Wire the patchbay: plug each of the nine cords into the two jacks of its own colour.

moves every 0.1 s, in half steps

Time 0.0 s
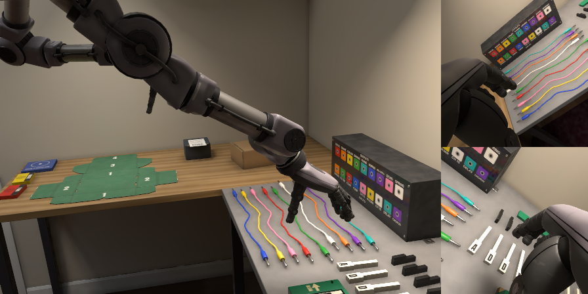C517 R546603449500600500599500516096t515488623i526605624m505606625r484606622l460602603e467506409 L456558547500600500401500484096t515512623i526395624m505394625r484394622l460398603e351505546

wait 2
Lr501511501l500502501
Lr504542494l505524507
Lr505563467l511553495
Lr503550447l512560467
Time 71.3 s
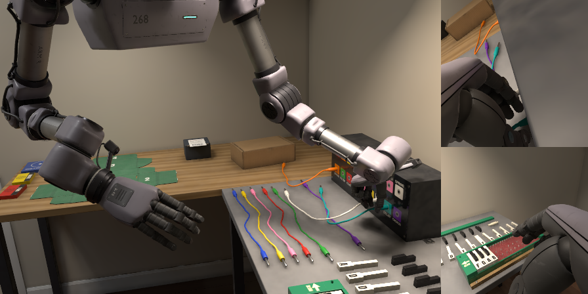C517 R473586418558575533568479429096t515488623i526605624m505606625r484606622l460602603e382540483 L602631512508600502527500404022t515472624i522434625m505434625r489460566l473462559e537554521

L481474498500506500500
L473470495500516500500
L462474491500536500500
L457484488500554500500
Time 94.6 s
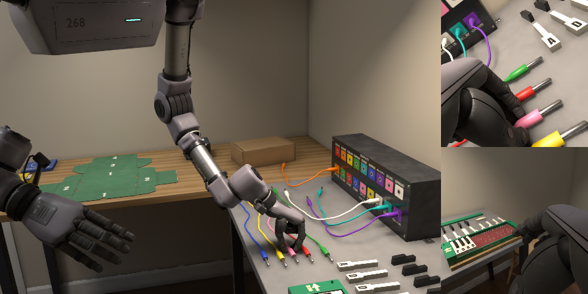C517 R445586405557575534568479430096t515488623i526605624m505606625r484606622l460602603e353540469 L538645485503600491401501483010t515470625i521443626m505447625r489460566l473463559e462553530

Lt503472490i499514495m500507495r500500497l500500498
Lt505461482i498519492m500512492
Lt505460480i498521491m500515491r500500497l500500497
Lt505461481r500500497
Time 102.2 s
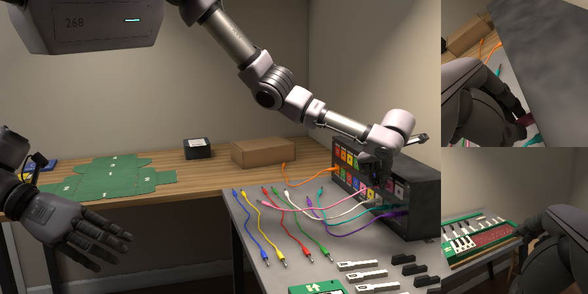C517 R444586405557575534568479430096t515488623i526605624m505606625r484606622l460602603e353540469 L606615513508600502519500402005t513465624i521444626m505446625r488457556l472460551e532541506

hold
L508496501t508466485i498521490m500514492
L500498500t503488497i499507498m500505498
L500498500t499500500i500499500m500499500
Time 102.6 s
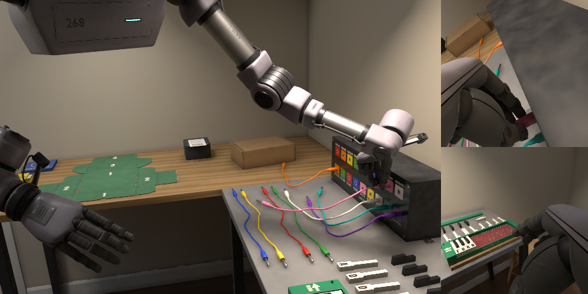C517 R445586405557575534568479430096t515488623i526605624m505606625r484606622l460602603e353540469 L606615513510600502519500402006t514466625i521444626m505446625r488457556l472460551e531541507

Lt499500500
L502500500t499500499
Lt500500499i500500499m500500499
Lt500502499i500498499m500497499
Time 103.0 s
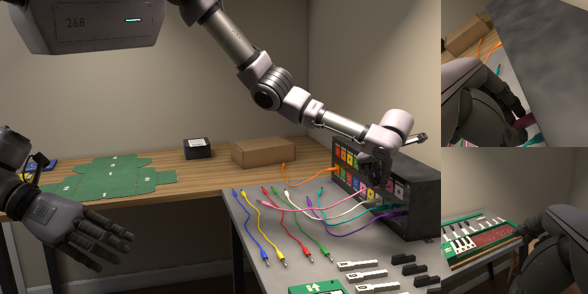C517 R445586405557575534568479430096t515488623i526605624m505606625r484606622l460602603e353540469 L606615513510599502519500402011t513469625i521442626m505444625r488457556l472460551e531542507

Lt501505499i501492499m500493500r500501503l500501502
Lt502506499i501491499m500490500r500502506l500502505
Lt502503500i501494500m500493501r500503507l501502506
Lt501500500i500499500r500502506l500501505
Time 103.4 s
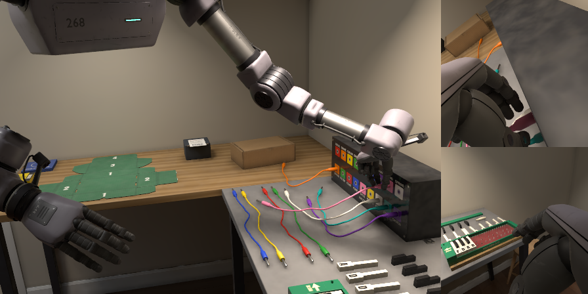C517 R445586405557575534568479430096t515488623i526605624m505606625r484606622l460602603e353540469 L606614513510599502519500402025t515473624i522433625m505435625r489459562l473462556e531542507

L498498498t500498501r500501504l500500503
L496490499l500500502
L489482498500502498500t500499500
L479472496499508496500r500500501
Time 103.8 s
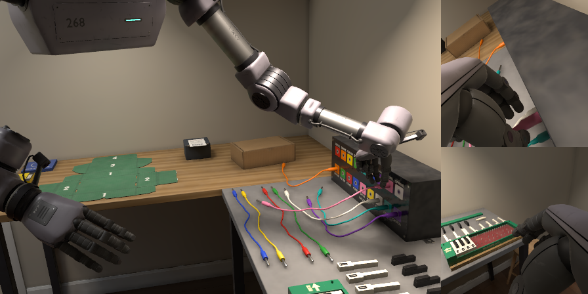C517 R445586405557575534568479430096t515488623i526605624m505606625r484606622l460602603e353540469 L605612513511599501518499402022t515472624i522435625m505434625r489460565l473462559e529542510

L461472489497520496500
L437478481493534495500
L420486472488550500500
L412490464483564509500
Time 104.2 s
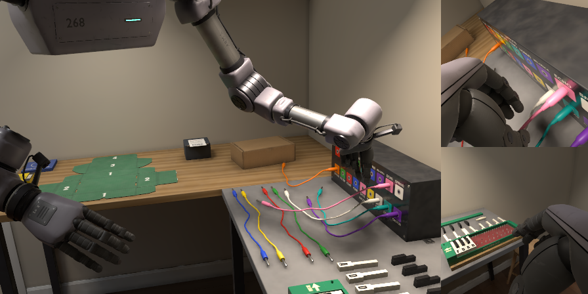C517 R445586405557575534568479430096t515488623i526605624m505606625r484606622l460602603e353540469 L594608509513599494495495400022t515472624i522435625m505434625r489460566l473462559e517546528

L415492459481576518500
L418494454480584524500
L418496450480588526500
L416496444478590526500
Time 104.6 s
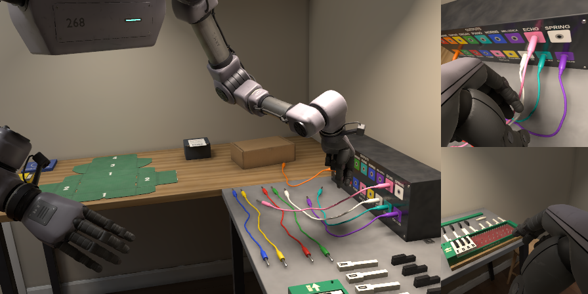C517 R445586405557575534568479430096t515488623i526605624m505606625r484606622l460602603e353540469 L573606497487597480438476425022t515472624i522435625m505434625r489460566l473462559e506543545

L412496443478590526500
L409494440476590523500
L407494436473588519500
L406494434470584516500
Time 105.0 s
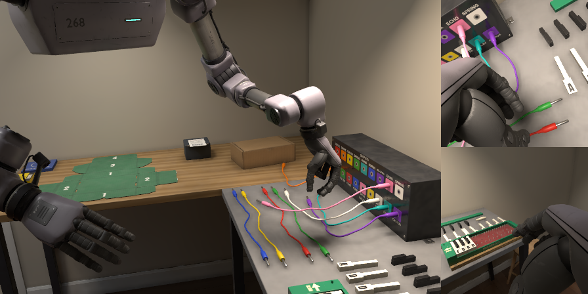C517 R445586405557575534568479430096t515488623i526605624m505606625r484606622l460602603e353540469 L555604487462590481413458473022t515472624i522435625m505434625r489460566l473462559e500539554

L404494432466582512500
L399492429461580507500
L402490431458572504500
L399488429453564499500
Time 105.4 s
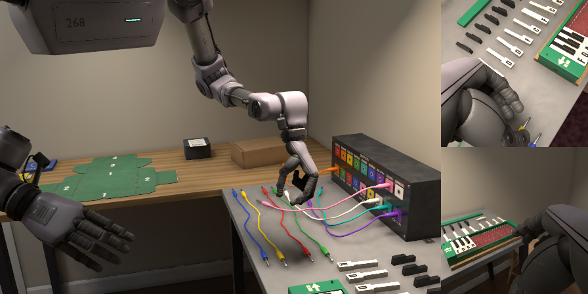C517 R445586405557575534568479430096t515488623i526605624m505606625r484606622l460602603e353540469 L532602471446583485420455540022t515472624i522435625m505434625r489460566l473462559e491540555

L399484429450558495500
L400482433448550491500
L404476434447540488500
L405470436446528484500
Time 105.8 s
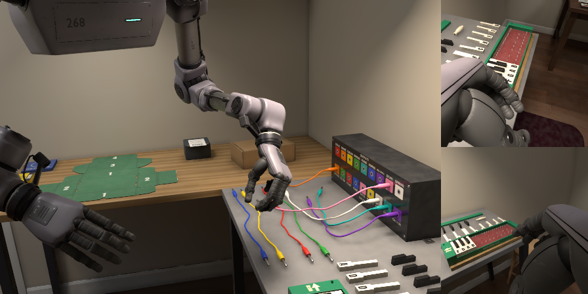C517 R445586405557575534568479430096t515488623i526605624m505606625r484606622l460602603e353540469 L511597457446580473437483576022t515472624i522435625m505434625r489460566l473462559e475543553

L410464442448520481500
L424456451452512481500
L444456464460508481500
L465464478473504485500
